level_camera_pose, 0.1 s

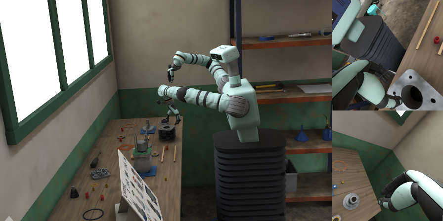R -4 554 2611, -8 100 3, -45 -6 89, 6, tips 13 30 104, 18 49 106, 4 49 105. L -14 767 2347, -28 95 12, -88 -31 37, 43, tips 13 -11 105, 18 -67 105, 4 -67 105. Base. Camera 886, -2 28 96, 100 7 0
R499639903492600503455494589006t500500500i500500500m500500500 L496692837472595512412469537043t500500500i500500500m500500500 B500500500

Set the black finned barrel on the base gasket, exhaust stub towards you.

R499639903492600503455494589007 L496697835471595512412469537043m500499500
